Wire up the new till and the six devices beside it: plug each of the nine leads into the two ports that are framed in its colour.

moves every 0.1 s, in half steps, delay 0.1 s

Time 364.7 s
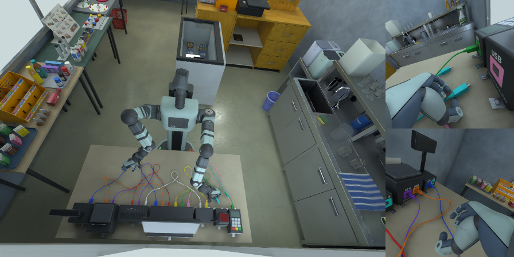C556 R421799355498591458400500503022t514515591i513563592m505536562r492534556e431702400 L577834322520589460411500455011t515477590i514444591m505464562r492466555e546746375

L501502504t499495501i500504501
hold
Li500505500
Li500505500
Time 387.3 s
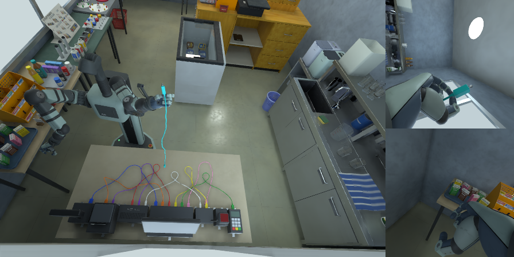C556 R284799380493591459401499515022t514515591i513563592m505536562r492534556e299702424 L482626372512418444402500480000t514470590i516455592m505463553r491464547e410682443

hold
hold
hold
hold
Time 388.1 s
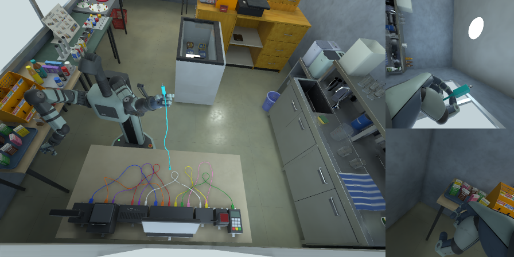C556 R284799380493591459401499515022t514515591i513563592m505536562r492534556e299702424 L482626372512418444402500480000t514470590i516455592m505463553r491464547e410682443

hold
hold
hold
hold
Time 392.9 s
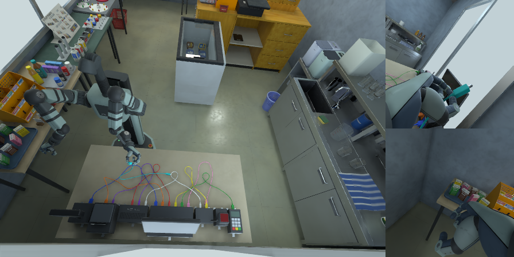C556 R284799380493591459401499515022t514515591i513563592m505536562r492534556e299702424 L434744342487509401401499513000t515470590i516456592m505463553r491464547e410688425

L472610494550498496500e504520460
L479612496552496495500e505524456
L481614496552496495500e504532452
L482614493552496495500
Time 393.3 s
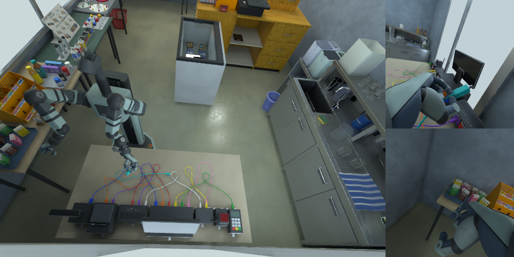C556 R284799380493591459401499515022t514515591i513563592m505536562r492534556e299702424 L429771340491547412400498510000t515470590i516456592m505463553r491464547e411694416

L482614493552494495500
L482614491550494494500
L481612490548494494500
L485604487542494497500
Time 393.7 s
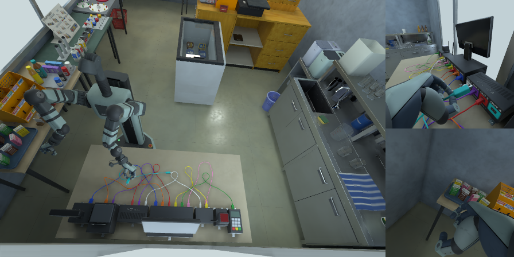C556 R284799380493591459401499515022t514515591i513563592m505536562r492534556e299702424 L425798339497577436400500504000t515470590i516455592m505463553r491464547e409706403

L490594482533492499500
L493580475522490499500
L496568470512488500500
L497558468506488499500
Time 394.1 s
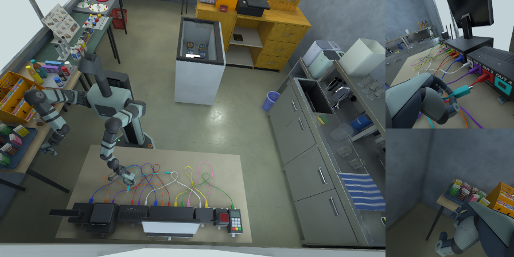C556 R284799380493591459401499515022t514515591i513563592m505536562r492534556e299702424 L423816334501587451400500498000t515470590i516455592m505463553r491464547e407718395

L498544470502492500500
L499530474500494500500
L499516478500496500500
L500506482
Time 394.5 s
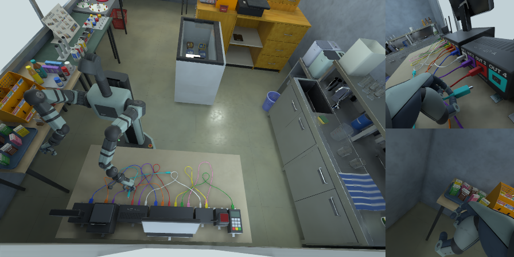C556 R284799380493591459401499515022t514515591i513563592m505536562r492534556e299702424 L423825327504589454400500491000t515470590i516455592m505463553r491464547e403733390

L501502485
L502500489
L501498494
hold
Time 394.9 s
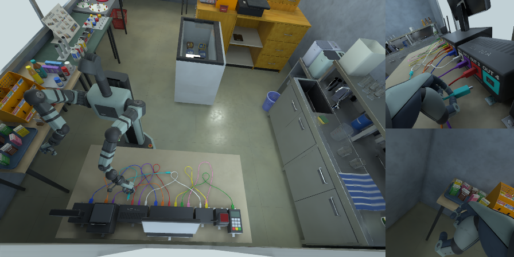C556 R284799380493591459401499515022t514515591i513563592m505536562r492534556e299702424 L423826324504588454400500491000t515470590i516455592m505463553r491464547e403735390

L502498500
hold
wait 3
L498496500498500500500
L495496495496498501500
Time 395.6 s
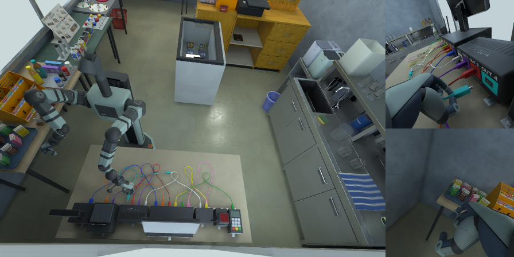C556 R284799380493591459401499515022t514515591i513563592m505536562r492534556e299702424 L423826324504588454400500491000t515470590i516455592m505463553r491464547e403736390

L490496490494496499500
L489496486494496499500
L491496486
L495496487496500501500
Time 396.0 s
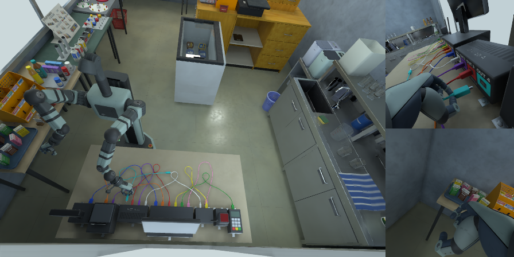C556 R284799380493591459401499515022t514515591i513563592m505536562r492534556e299702424 L421825321505587450401500489000t515470590i516455592m505463553r491464547e401738390

L500498492
L502498498
L502498500
hold
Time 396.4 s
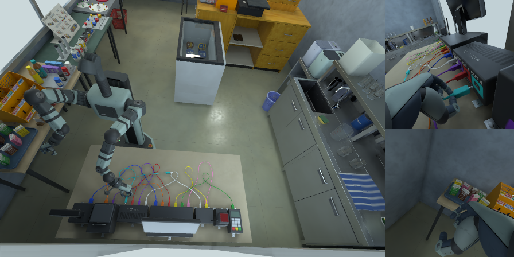C556 R284799380493591459401499515022t514515591i513563592m505536562r492534556e299702424 L420825319505586449401499489000t515470590i516455592m505463553r491464547e401739389

hold
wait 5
L502498502502498500500
L502500500
L502500498502498500500
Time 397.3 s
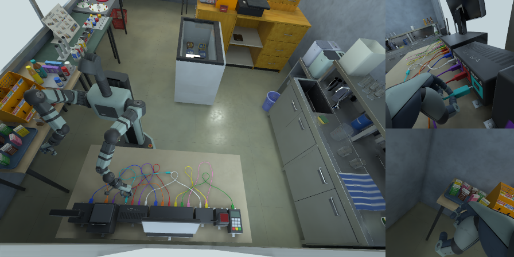C556 R284799380493591459401499515022t514515591i513563592m505536562r492534556e299702424 L420825319506586450401500488000t515470590i516455592m505463553r491464547e400740389

L501498494
L501498494
L501498494498502500500
L500498492498510500500
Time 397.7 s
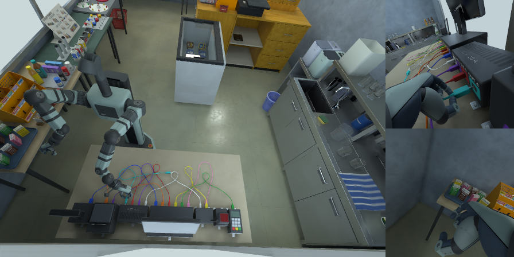C556 R284799380493591459401499515022t514515591i513563592m505536562r492534556e299702424 L420825317506587451401500487000t515470590i516455592m505463553r491464547e400742389

L500498492500516500500
L501498494500512500500t501494498i501506497
L501498496t501493497i501507496
Lt501492497i501508495
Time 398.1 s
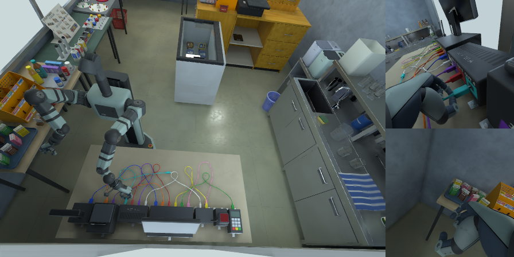C556 R284799380493591458401499515022t514515591i513563592m505536562r492534556e299702424 L420825316502587450400500495000t514470590i516455592m505463553r491464547e401741389

Lt502492496
Lt502489495i502511493
L499496494t502487493i502513491
L498494490
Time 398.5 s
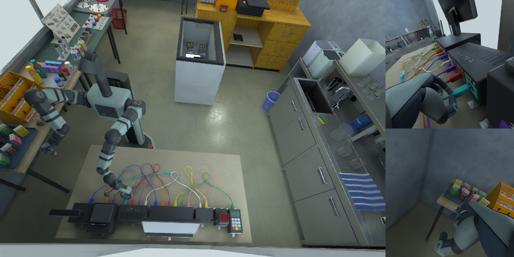C556 R284799380493591459401499515022t514515591i513563592m505536562r492534556e299702424 L420825316502587450400500495000t514469590i517455592m505463553r491464547e401741389

L495494487
L495494485
L496494482
L497496484
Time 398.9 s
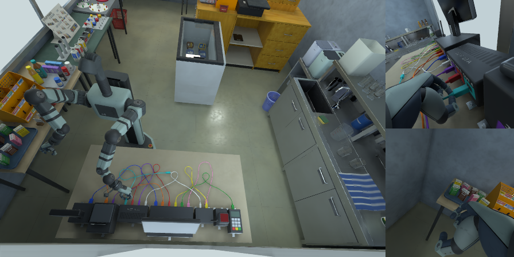C556 R284799380493591458401499515022t514515591i513563592m505536562r492534556e299702424 L420825315502587450400500495000t514469589i516456592m505463553r491464547e401742389

L496492482
L496490480
hold
L498490480
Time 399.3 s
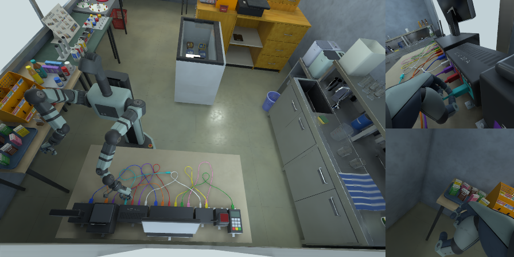C556 R284799381493591458401499514022t514515591i513563592m505536562r492534556e299702424 L419825314503587451400500495000t514468589i516455591m505463553r491464547e401744389

hold
hold
L500494492
L502498502
L503498504t502492496i502508495m500500502r500500502
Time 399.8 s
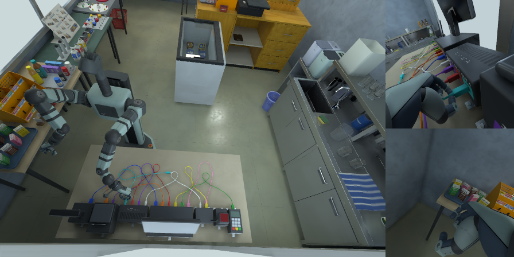C556 R284799380493591459401499515022t514515591i513563592m505536562r492534556e299702424 L419825314502587450400500495000t514468589i516455591m505463553r491464547e401742389

Lt501500499i500499498m500500505r501502505
L500496502t501506501i499491500m500501505r501501506
Lt500507501i499491500m500501507
Lt500507502i499492501m500500505r500501504
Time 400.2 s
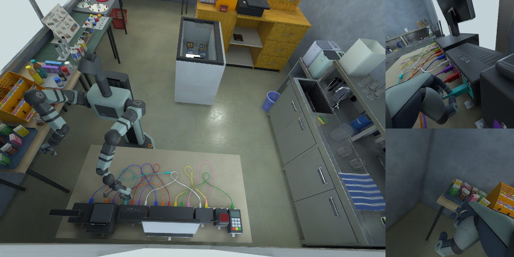C556 R284799380493591459401499515022t514515591i513563592m505536562r492534556e299702424 L419825314502586450400500496000t514470589i516452591m505463557r492466551e401742389

Lt500506502i499497501
Lt500502500
L501498504t500499500i500501500m500500502r500500501
L501492506
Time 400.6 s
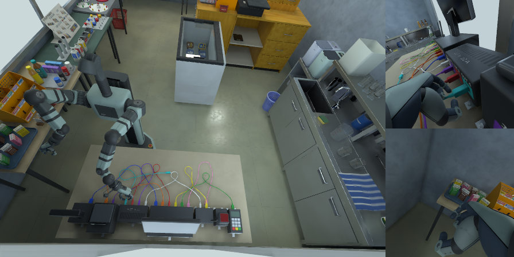C556 R284799380493591459401499515022t514515591i513563592m505536562r492534556e299702424 L419825314502587450400500496010t514477591i514445592m506463561r492467555e401741389

L502484508
L501470516
L501456524
L506448531m500500499
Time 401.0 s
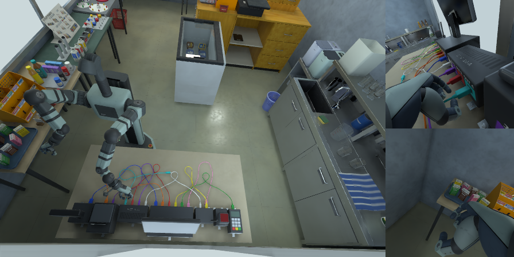C556 R284799380493591459401499515022t514515591i513563592m505536562r492534556e299702424 L419820317502587450400500496008t514475591i515446592m506464563r492466556e402734390

L511448532500502500500t500501500i500499500
L521460520502504502500
L532476506504506501500
L540492494504506499500
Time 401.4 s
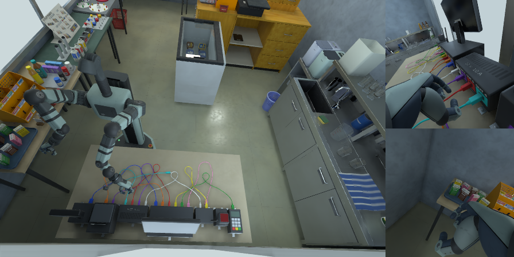C556 R284799380493591459401499515022t514516591i513563592m505536562r492534556e299702424 L422811321501587450400500497009t514476591i515445592m506464562r492466556e405724393

L540500486504508499500
L532502485
L521502492502504500500
L510500498
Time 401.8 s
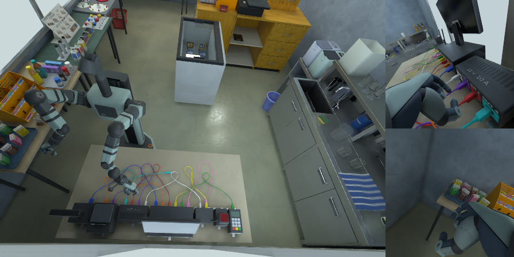C556 R284799380493591459401499515022t514515591i513563592m505536562r492534556e299702424 L430811318499588453400500502009t514476591i515445592m506464562r492466556e411723392

hold
hold
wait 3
L498500502
hold
